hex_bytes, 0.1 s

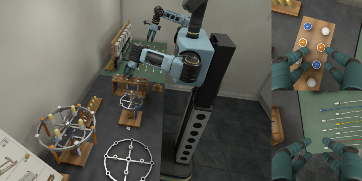R 142 503 1346, -19 98 5, 26 0 96, 22, tips 18 -19 131, 19 19 131, -19 19 131, -19 -19 131. L -41 685 1072, -42 91 -4, -9 0 100, 33, tips 19 25 131, 19 -24 131, -19 -24 131, -19 24 131. Base. Camera 854, 3 61 79, 100 -4 0

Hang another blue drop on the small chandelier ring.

800800800800800800CD6800800800800800800800800800800800800800800800800800800B4C800800800800800800800800800800800800800800800
